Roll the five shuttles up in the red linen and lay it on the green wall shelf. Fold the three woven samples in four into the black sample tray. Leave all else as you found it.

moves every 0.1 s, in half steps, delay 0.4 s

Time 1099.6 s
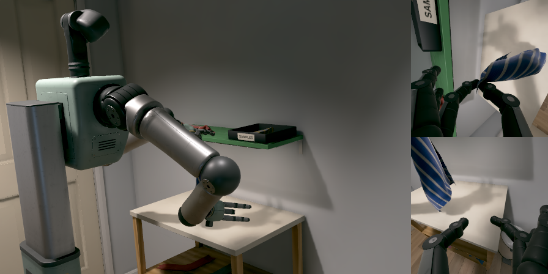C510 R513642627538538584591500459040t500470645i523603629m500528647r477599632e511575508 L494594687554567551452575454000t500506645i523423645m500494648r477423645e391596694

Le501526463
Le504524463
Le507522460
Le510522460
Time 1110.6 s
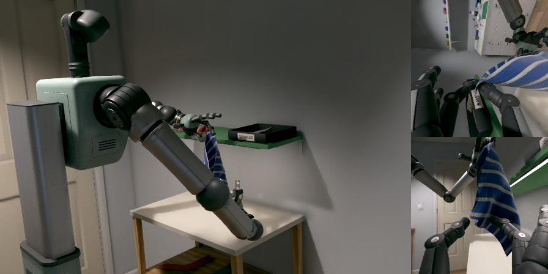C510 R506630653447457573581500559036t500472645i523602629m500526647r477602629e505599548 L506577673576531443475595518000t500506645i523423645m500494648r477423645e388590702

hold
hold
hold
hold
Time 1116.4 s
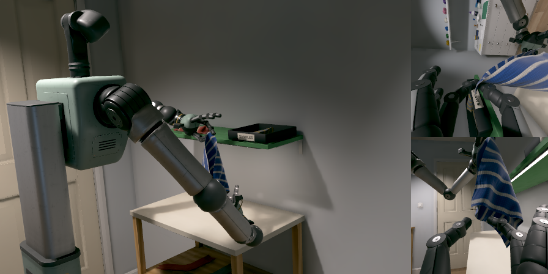C510 R506636652447457573581500559028t500476645i523601630m500522647r477602630e502602553 L506577673576531443475595518000t500506645i523423645m500494648r477423645e388590702

hold
hold
hold
hold
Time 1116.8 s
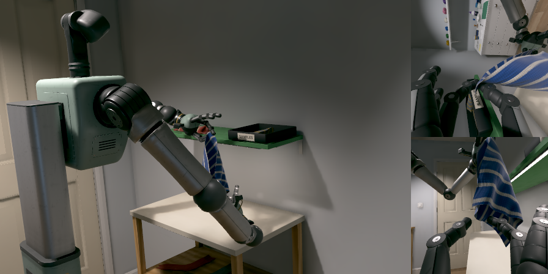C510 R506636652447457573581500559028t500476645i523601630m500522647r477602630e502602553 L506577673576531443475595518000t500506645i523423645m500494648r477423645e388590702

hold
hold
hold
hold
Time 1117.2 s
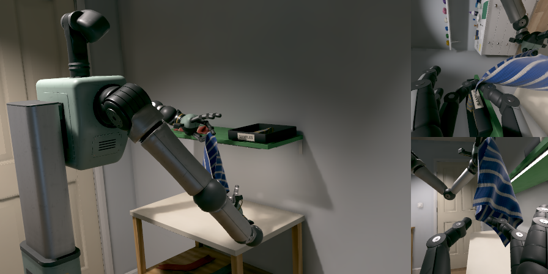C510 R506636652447457573581500559028t500476645i523601630m500522647r477602630e502602553 L506577673576531443475595518000t500506645i523423645m500494648r477423645e388590702

hold
hold
hold
hold
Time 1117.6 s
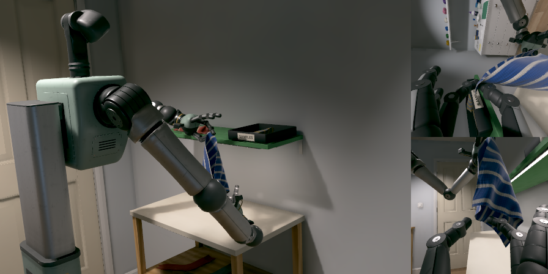C510 R506636652447457573581500559028t500476645i523601630m500522647r477602630e502602553 L506577673576531443475595518000t500506645i523423645m500494648r477423645e388590702

hold
hold
hold
R494498500
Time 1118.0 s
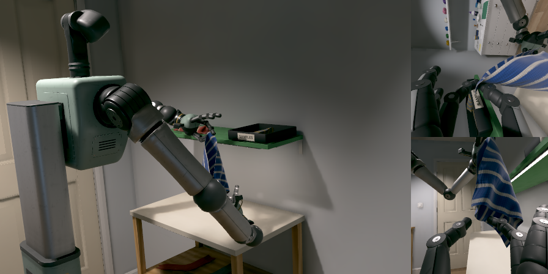C510 R506636652447457573581500559028t500476645i523601630m500522647r477602630e502602553 L506577673576531443475595518000t500506645i523423645m500494648r477423645e388590702

R490496505
R488492508
R489490509
R492488506
R492484503
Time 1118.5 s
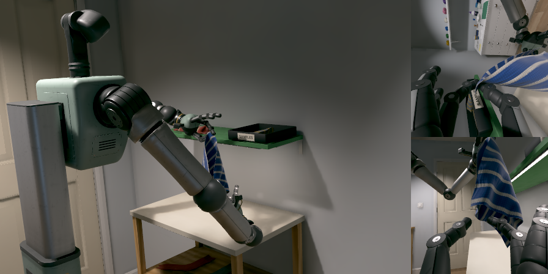C510 R505636653447457573581500559028t500476645i523601630m500522647r477602630e502602553 L506577673576531443475595518000t500506645i523423645m500494648r477423645e388590702

R494480500
R496480499
R499480499
R497480500
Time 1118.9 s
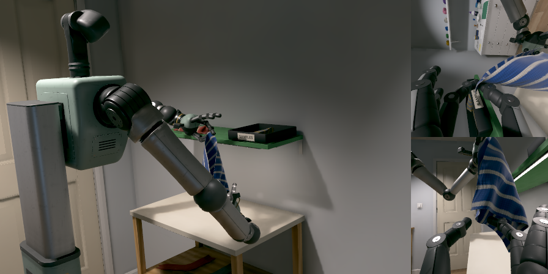C510 R504634654447457573581500559028t500476645i523601630m500522647r477602630e503601551 L506577673576531443475595518000t500506645i523423645m500494648r477423645e388590702

R499482499
R499484499
R499488499
R499490499
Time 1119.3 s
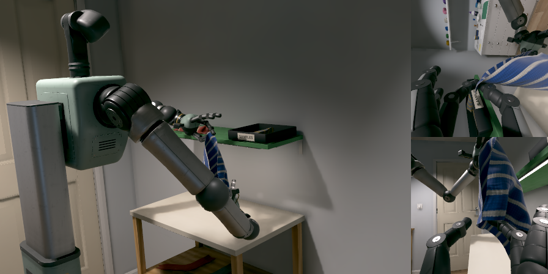C510 R503630655447457573581500559028t500476645i523601630m500522647r477602630e505599548 L506577673576531443475595518000t500506645i523423645m500494648r477423645e388590702

hold
hold
hold
hold
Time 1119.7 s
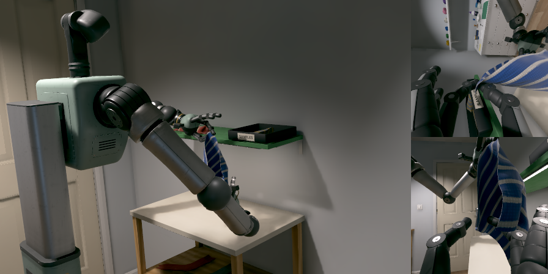C510 R504627654447457573581500559028t500476645i523601630m500522647r477602630e506598546 L506577673576531443475595518000t500506645i523423645m500494648r477423645e388590702

Rt500501500i500501499m500499500
R500500497t500504500m500495500
R501500496t500505500
Rt500505500i500502498m500495500
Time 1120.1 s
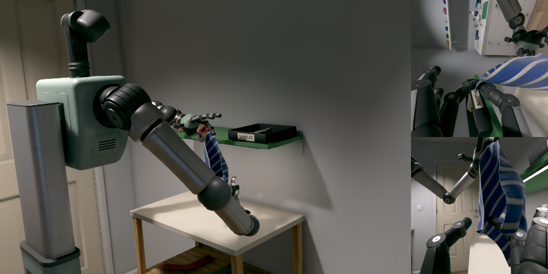C510 R504627654447457573581500559028t500476645i523601630m500522647r477602630e506598546 L506577673576531443475595518000t500506645i523423645m500494648r477423645e388590702

R500498497t500505500m500495500
R500498497t500505500m500495500
Rt500505500m500495500
Rt500505500m500495500
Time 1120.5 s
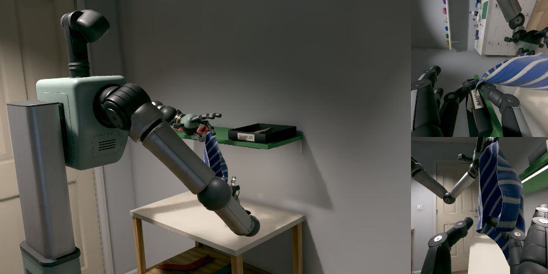C510 R504627654447456573581500559020t500480645i523600631m500517647r477602630e506598546 L506577673576531443475595518000t500506645i523423645m500494648r477423645e388590702

Rt500505500m500495500
Rt500505500m500495500
R499498499t500505500m500494500
Rt500505500m500494500
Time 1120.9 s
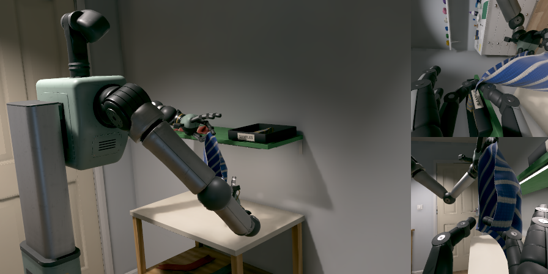C510 R504627654447456573581500559009t500486645i523600632m500512647r477602630e506598546 L506577673576531443475595518000t500506645i523423645m500494648r477423645e388590702

Rt500505500m500494500
Rt500506500m500493499
Rt500505499m500496498
Rt500511495i500501499m500484492r500498501
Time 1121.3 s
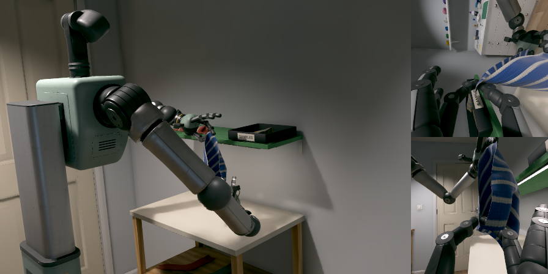C510 R504627654447456573581500559000t500490645i523600632m500507648r477602630e506598546 L506577673576531443475595518000t500506645i523423645m500494648r477423645e388590702

Rt500518490i500498501m500472484r500495504
Rt500524487i500495504m500464477r500494505
Ri500494504r500494505
Rt500521488i500496503r500494505
Rt500521488i500497502r500493505
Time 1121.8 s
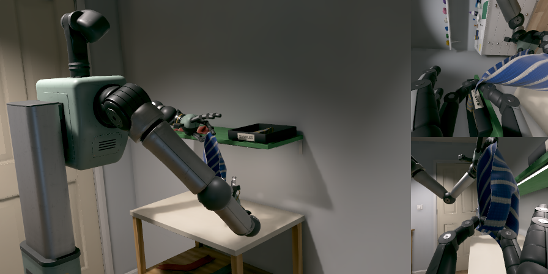C510 R505627654447457573581500559000t500492646i523598633m500506648r477600631e506598546 L506577673576531443475595518000t500506645i523423645m500494648r477423645e388590702

Rr500493504
Rr500493504
Ri500501499r500493504
Rr500493504
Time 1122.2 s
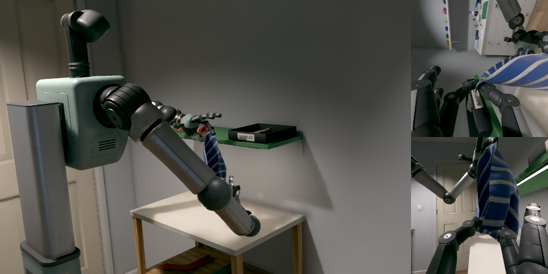C510 R504627654447457573581500559000t500493645i523589640m500505648r477593637e506598546 L506577673576531443475595518000t500506645i523423645m500494648r477423645e388590702

Rr500493504
hold
Rr500496502
hold
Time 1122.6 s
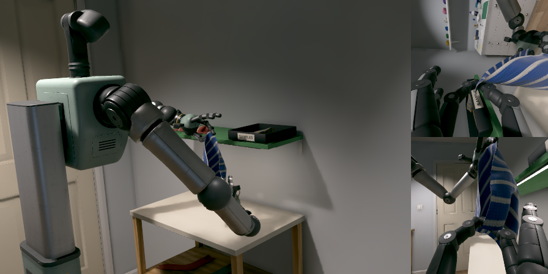C510 R505627654447457573581500559000t500493645i523585643m500505648r477584642e506598546 L506577673576531443475595518000t500506645i523423645m500494648r477423645e388590702

hold
hold
Rr500499500
hold
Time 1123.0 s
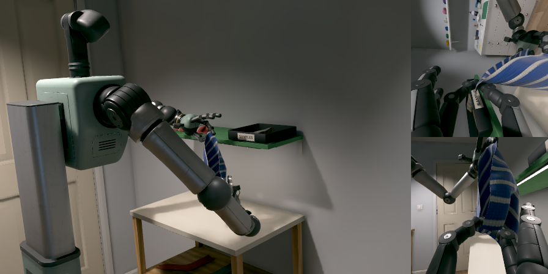C510 R504627654447457573581500559000t500493645i523584643m500505648r477578645e506598546 L506577673576531443475595518000t500506645i523423645m500494648r477423645e388590702

hold
hold
hold
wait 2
Le485478522
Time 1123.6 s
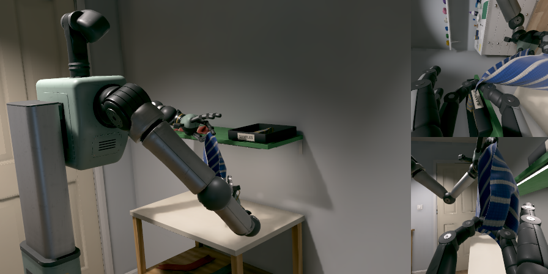C510 R505627654447457573581500559000t500493645i523584643m500505648r477577645e506598546 L506577673576531443475595518000t500506645i523423645m500494648r477423645e388590702

Le472460542
Le469452545
Le473450541
Le476448538
Le480448533
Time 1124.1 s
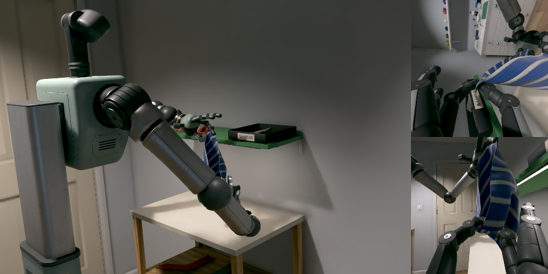C510 R505627654447456573581500559000t500493645i523584643m500505648r477577645e506598546 L506577672576531443475595519000t500506645i523423645m500494648r477423645e385586706

Le483446530
Le487446529
Le490446526
Le494448521
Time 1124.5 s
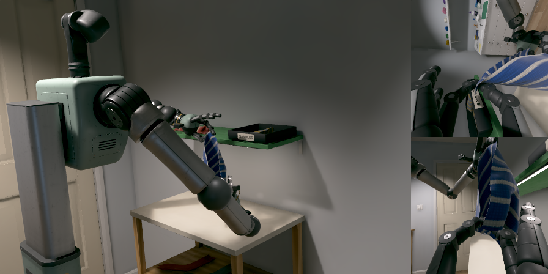C510 R504627654447457573581500559000t500493645i523584643m500505648r477577645e506598546 L506577672576531443475595518000t500506645i523423645m500494648r477423645e379574715

R499498499 Le495444520
Le498446517
Le501448514
Le502446513
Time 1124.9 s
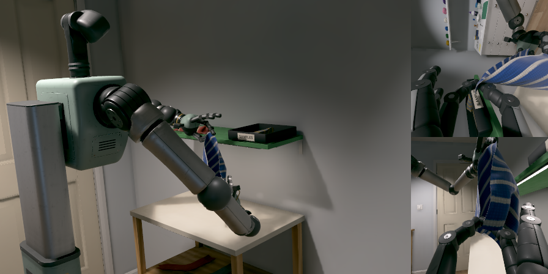C510 R504627654447457573581500559000t500493645i523584643m500505648r477577645e506598546 L506577673576531443475595518000t500506645i523423645m500494648r477423645e376563721

L497500500e505450510
Le507454507
Le510446507
Le510448504
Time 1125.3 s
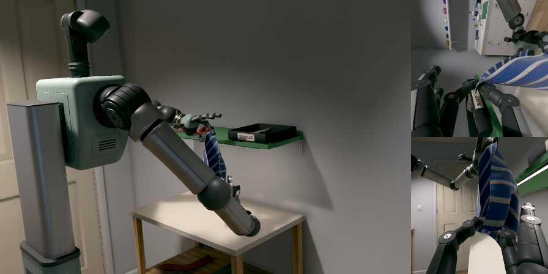C510 R504627654447457573581500559000t500493645i523584643m500505648r477577645e506598546 L506577672576531443475595518000t500506645i523423645m500494648r477423645e375550724

Le517450502
Le517450502
Le515454498
R501496496500502497500 L496498499500496500500
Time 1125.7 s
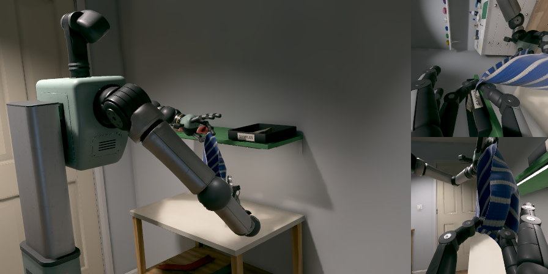C510 R505627654447457573581500559000t500493645i523584643m500505648r477577645e506598546 L506577673577531443475595518000t500506645i523423645m500494648r477423645e376539725

R501496493498506493500 L490504499501492501500
R502496489495510487500 L487506499500488500500
R504494487495514485500 L486508498501486499500
R507492487494516483500 L483510498500484500500
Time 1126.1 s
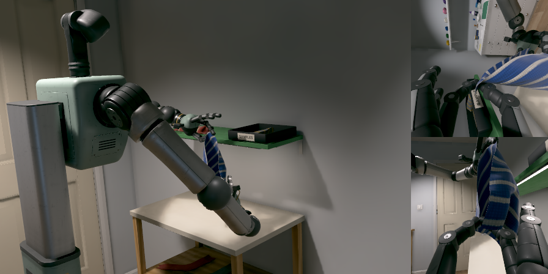C510 R505627654447457573581499559000t500493645i523584643m500505648r477577645e506598546 L506577673577531444475595518000t500506645i523423645m500494648r477423645e378530725

R505494486494516480500e512486478 L484510499500482500500e486504501
R507494484492518479500e523466461 L483512501500482500500
R505492486492518479500 L483510498500482500500
R507490484494516480500 L483512498500482500500
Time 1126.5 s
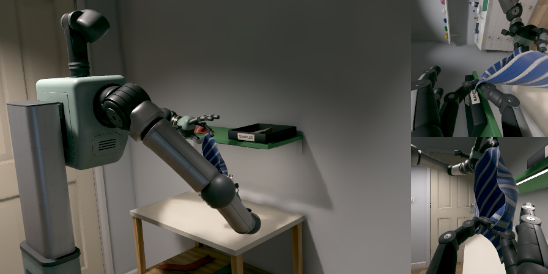C510 R506627652450465579586493551000t500493645i523584643m500505648r477577645e509593538 L504579673582531452473595515000t500506645i523423645m500494648r477423645e374532726

R505492486492516479500 L482510499501482499500
R502494486492518479500 L482512499500482500500
R502492486494518480500 L483512498500480500500
R502492486494516480500 L483512498500480500500e497510500
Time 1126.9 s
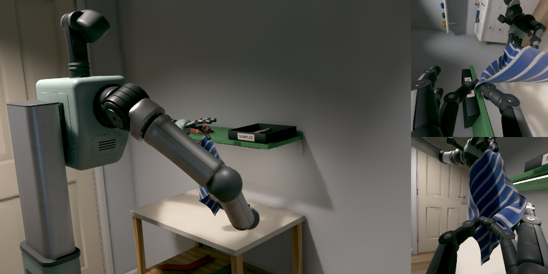C510 R508625649456477587590481540000t500493645i523584643m500505648r477577645e514585529 L501582673588531464471595512000t500506645i523423645m500494648r477423645e370534726

R504490487492516479500 L484512499500482500500t500479488
R504490487494514478500 L484512499500482503500
R502490486492510476500 L483512498499482504500
R502490486489510476500 L482512499499482504500
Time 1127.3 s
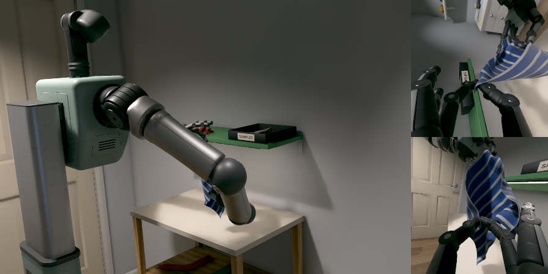C510 R509624646466489593591470530000t500493645i523584643m500505648r477577645e516578521 L497585673592531478470595507000t500505645i523423645m500494648r477423645e368537726

R501488487491510478500 L482512499499482504500
R501488487491510478500 L482512499500482506500
R501488487491510478500 L482512499500482506500
R501488487491510475500 L482512499502482504500
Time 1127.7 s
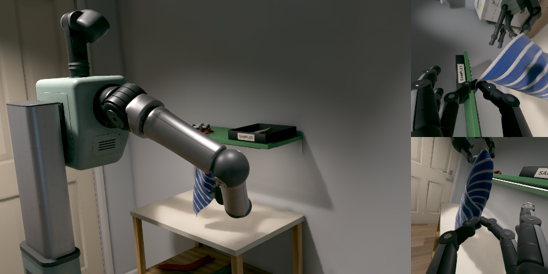C510 R511623643474501596587456524000t500493645i523584643m500505648r477577645e517571514 L494588674594534490466594502000t500505645i523423645m500494648r477423645e368539726

R499488486491510475500 L482512502500482503500e514508499
R499488486491510478500 L482512499499482504500e517506499
R498486487491510478500 L483514498500482506500e518512498
R500486489491510478500 L483514498500482506500e520518496
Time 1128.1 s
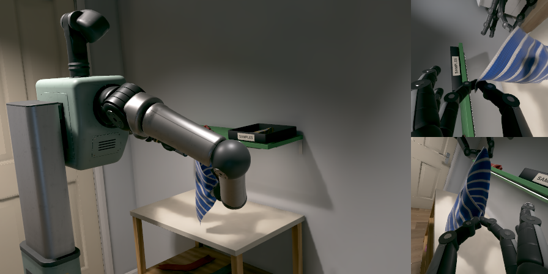C510 R511620641483512598579443521000t500493645i523584643m500505648r477577645e518564509 L490591674593537503463593498000t500505645i523423645m500494648r477423645e369542726

R500488489491510478500 L484514499499482504500
R498490487491510475500 L483514498499482504500
R498490487491510475500 L484514496500482506500
R498490490491510478500 L487514493500482506500
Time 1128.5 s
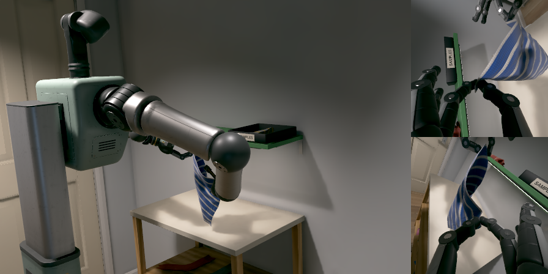C510 R512618638493521598570431520000t500493645i523584643m500505648r477577645e517559505 L487594674590541515460591492000t500505645i523423645m500494648r477423645e373545725

R498492490491512478500 L487514493499482504500
R498494490488510478500 L490516493499482504500e594464489
R500494492484510482500 L491516492500482506500e622438480
R500492492482512484500 L490516493500482506500e609442471
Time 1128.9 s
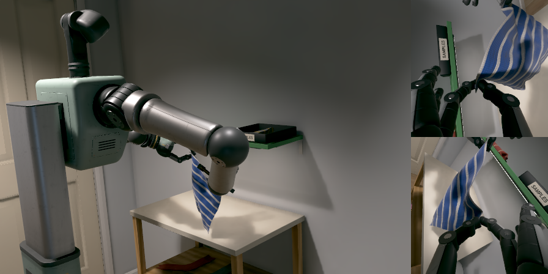C510 R512616636505529596558421520000t500493645i523584643m500505648r477577645e516555502 L484598674585545527458589486000t500505645i523423645m500494648r477423645e379549724

R498492490482512484500 L490518493499482504500e578466472
R497492492480510484500 L490518490499482504500e546502480
R497492494480510484500 L488518489497482506500e524530486
R496492496481510485500 L487518491496482504500e507542490
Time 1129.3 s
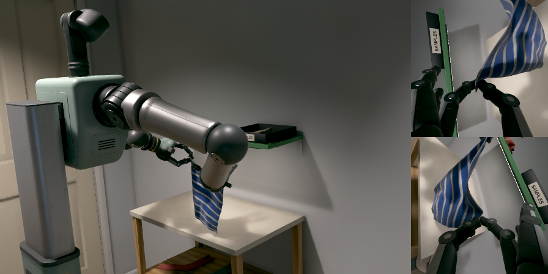C510 R513615633518538591549416525000t500494645i523584643m500505648r477577645e516554501 L482602673579548537456588479000t500505645i523423645m500494648r477423645e401539719

R497494494481510485500 L490520490496482504500e505548491
R497494494480512484500 L493520490496482504500e505552488
R498496496480512484500 L493520490496482504500m500535477
R498496496483510486500 L493518493497484506500
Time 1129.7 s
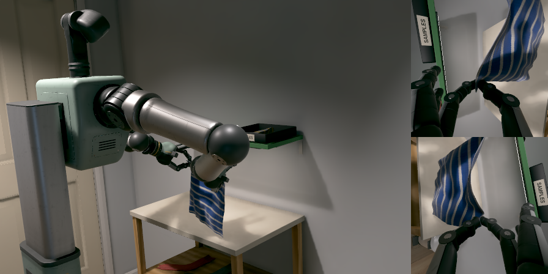C510 R513614632530548583541416534000t500494645i523584643m500505648r477577645e517554502 L481606671572552547457585471000t500505645i523423645m500494648r477423645e408541716

R497496494487508488500 L493514493499488504500
R497498497490506490500 L493510496499492501500
R496498499494504495500 L494506497499494501500
R494498500497502497500
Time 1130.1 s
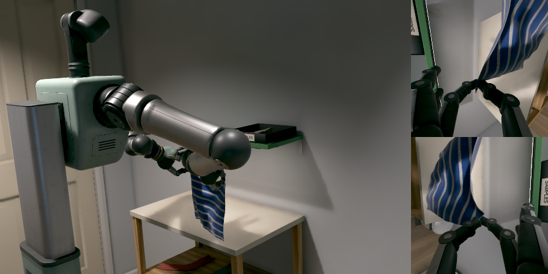C510 R514614630542556572535417544000t500494645i523584643m500505648r477577645e518559507 L479611669563556554458583463000t500505645i523423645m500494648r477423645e411550713

hold
hold
hold
hold
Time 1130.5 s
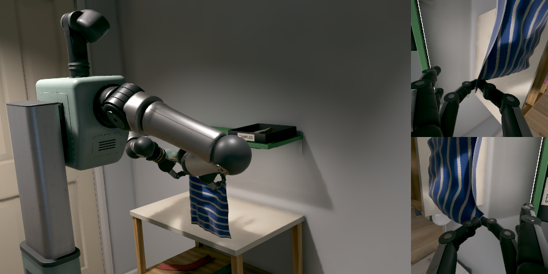C510 R514614630546557567533418547000t500494645i523584643m500505648r477577645e518563509 L479613669559557556458582461000t500505645i523423645m500494648r477423645e413552711

hold
R496498502
hold
hold
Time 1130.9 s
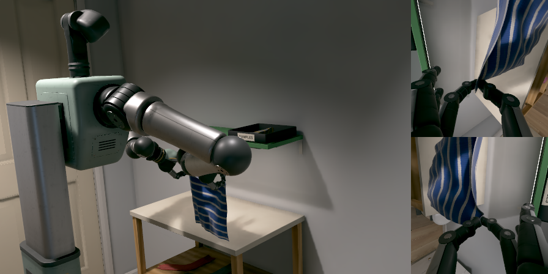C510 R514614630546557567533418547000t500494645i523584643m500505648r477577645e518563509 L479613669559557556458582461000t500505645i523423645m500494648r477423645e413552711

hold
hold
hold
hold
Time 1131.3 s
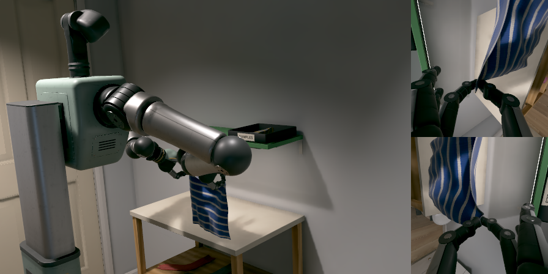C510 R514614630546557567533418547000t500494645i523584643m500505648r477577645e518563509 L479613669559557556458582461000t500505645i523423645m500494648r477423645e413552711

hold
hold
hold
hold
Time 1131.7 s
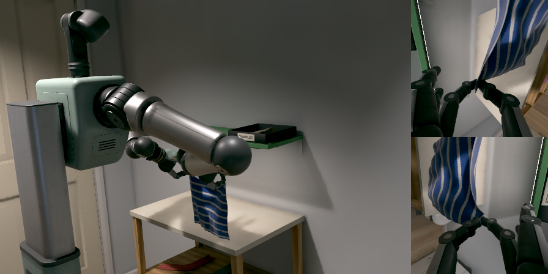C510 R514614630546557567533418547000t500494645i523584643m500505648r477577645e518563509 L479612669559557556458582461000t500505645i523423645m500494648r477423645e413552711

hold
hold
hold
hold
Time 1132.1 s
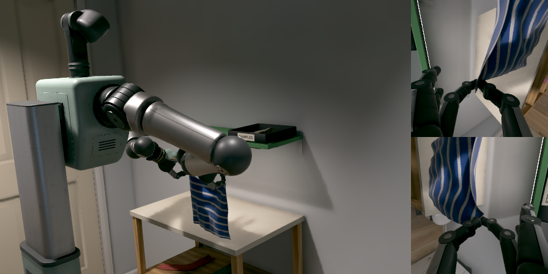C510 R514614630546557567533418547000t500494645i523584643m500505648r477577645e518563509 L479613669559557556458582461000t500505645i523423645m500494648r477423645e413552711

R497500500 L499500501
R500500503 L499502504
R504502504 L499502507
R506504503 L502504510
R506504503 L502506510
